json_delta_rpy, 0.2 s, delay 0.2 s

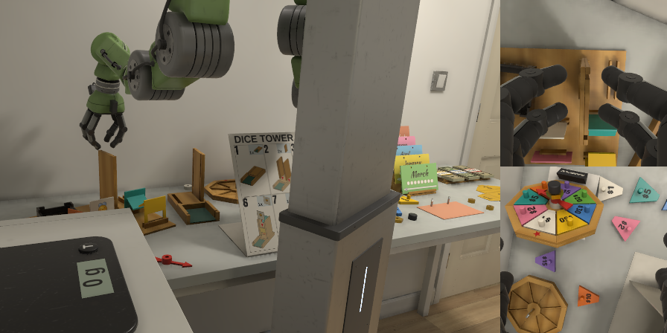R 174 -530 314, 9 -33 -94, -97 18 -16, 126, tips 18 -74 147, 18 74 147, -18 74 147, -18 -74 147. L 596 47 199, 24 -2 -97, -11 -99 0, 27, tips 19 22 147, 18 -22 147, -18 -22 146, -18 22 146. Base. Camera -417 687 460, 59 -77 -26, -78 -62 6

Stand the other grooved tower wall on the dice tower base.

{"left": {"position": {"x": 0.5, "y": -0.3, "z": -12.5}, "grip": 0.21}}
